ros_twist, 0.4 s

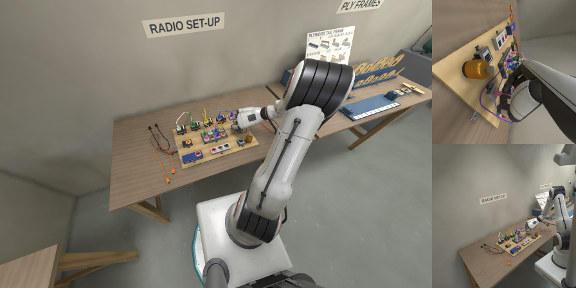R 594 -157 50, 66 6 -75, -10 100 0, 0, tips 24 52 156, 26 79 158, 9 64 88, -14 61 79, -31 60 72. Base. Camera 12 137 715, 57 -14 -81, -25 -97 0

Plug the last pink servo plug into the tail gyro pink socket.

twist: {linear: {x: -0.001, y: 0.000, z: 0.008}, angular: {x: 0.00, y: 0.00, z: 0.00}}
gripper: {position: 0.000}
thumb: {thumb_x: -0.002, thumb_y: -0.014, thumb_z: 0.008}
index: {index_x: -0.004, index_y: 0.015, index_z: 0.008}
middle: {middle_x: 0.000, middle_y: 0.000, middle_z: 0.000}
ring: {ring_x: 0.001, ring_y: 0.000, ring_z: 0.003}
little: {little_x: 0.001, little_y: -0.002, little_z: 0.002}
cmd_vel: {linear: {x: 0.000, y: 0.000}, angular: {z: 0.000}}
